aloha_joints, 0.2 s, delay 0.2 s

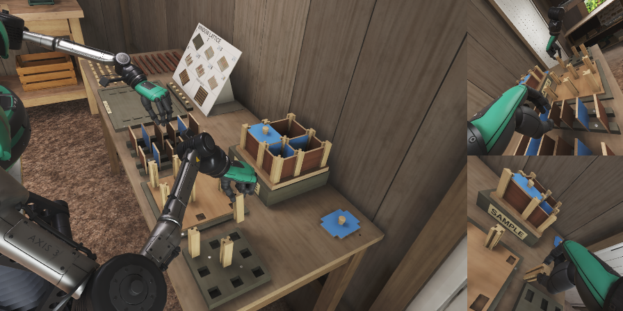R joints 44 43 -60 107 21 -73 56, 517 -151 122, 7 -8 -99, 100 1 7, 5, tips 15 32 124, 16 60 125, 7 45 63, -10 42 56, -22 41 51. L joints 33 75 -53 101 131 -37 -74, 447 244 139, 16 -31 -94, -46 82 -35, 18, tips 15 -30 124, 24 -63 125, 6 -64 125, -10 -40 66, -21 -39 60. Torso joints 362. Base. Camera 190 -638 703, 42 67 -61, 87 -48 6
[0.571, 1.307, -0.919, 1.762, 2.280, -0.646, -1.288, 0.19, 0.015, -0.030, 0.124, 0.024, -0.063, 0.125, 0.006, -0.064, 0.125, -0.010, -0.040, 0.066, -0.021, -0.039, 0.060, 0.765, 0.748, -1.042, 1.864, 0.363, -1.277, 0.976, 0.06, 0.015, 0.032, 0.124, 0.016, 0.060, 0.125, 0.007, 0.045, 0.063, -0.010, 0.042, 0.056, -0.022, 0.041, 0.051, 0.362, 0.000, 0.000, 0.000]

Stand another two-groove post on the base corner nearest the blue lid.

[0.570, 1.306, -0.919, 1.763, 2.280, -0.645, -1.288, 0.19, 0.015, -0.030, 0.124, 0.024, -0.064, 0.126, 0.006, -0.064, 0.126, -0.010, -0.040, 0.066, -0.022, -0.039, 0.060, 0.831, 0.537, -1.123, 1.737, 0.236, -1.356, 1.016, 0.00, 0.020, 0.072, 0.103, 0.024, 0.021, 0.102, 0.007, 0.044, 0.064, -0.010, 0.044, 0.055, -0.021, 0.041, 0.051, 0.362, 0.000, 0.000, 0.000]
